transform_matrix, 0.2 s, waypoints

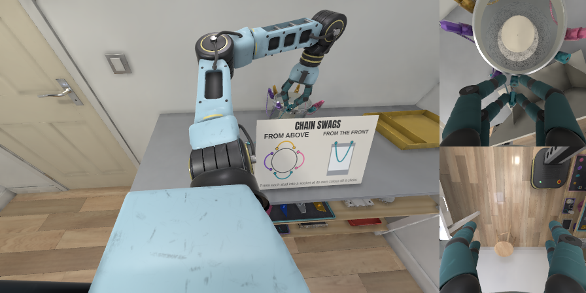R 329 -486 360, 0 0 -100, 0 100 0, 112, tips 19 -66 131, 19 66 131, -19 66 131, -19 -66 131. L 364 569 233, -3 7 -100, 85 -52 -6, 19, tips 19 17 131, 19 -18 131, -19 -12 133, -19 13 133. Base. Head 86 46. Camera 57 81 516, 5 69 -72, 100 -7 0
right matrix: -1.000 0.000 -0.002 0.329 0.000 1.000 0.000 -0.486 0.002 0.000 -1.000 0.360; gripper: 0.112; thumb: 0.019 -0.066 0.131; index: 0.019 0.066 0.131; middle: -0.019 0.066 0.131; ring: -0.019 -0.066 0.131
left matrix: 0.519 0.854 -0.032 0.364 0.854 -0.516 0.068 0.569 0.041 -0.062 -0.997 0.233; gripper: 0.019; thumb: 0.019 0.017 0.131; index: 0.019 -0.018 0.131; middle: -0.019 -0.012 0.133; ring: -0.019 0.013 0.133
base: 0.000 0.000 0.000
head: 1.500 0.806

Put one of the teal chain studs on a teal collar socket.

right matrix: -1.000 0.000 -0.001 0.329 0.000 1.000 0.000 -0.486 0.001 0.000 -1.000 0.360
left matrix: 0.494 0.866 -0.071 0.369 0.868 -0.488 0.089 0.576 0.042 -0.106 -0.993 0.221; middle: -0.019 0.004 0.126; ring: -0.019 -0.004 0.126
head: 1.497 0.806
